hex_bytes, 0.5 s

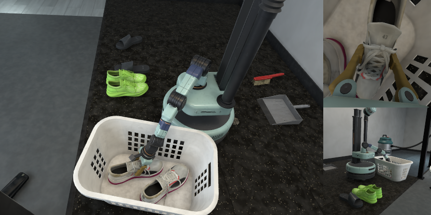R -42 1004 466, -40 91 -15, -27 4 96, 60. Camera 1078, 6 75 66, 100 -9 0

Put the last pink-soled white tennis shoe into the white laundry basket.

80A7E88038008008007D7
